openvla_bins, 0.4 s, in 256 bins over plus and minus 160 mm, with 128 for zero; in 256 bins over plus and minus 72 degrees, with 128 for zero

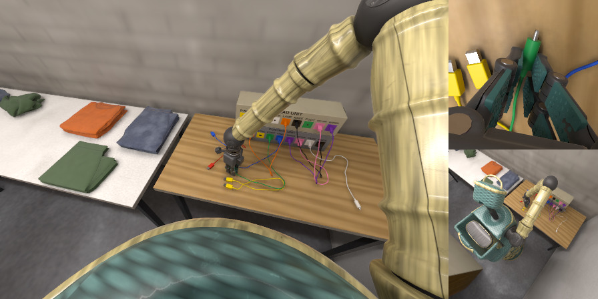R 40 103 809, 0 65 76, 60 -60 52, 13. Base. Camera 702, 0 -65 -76

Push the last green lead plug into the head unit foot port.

137 83 79 128 133 133 0 128 128 128
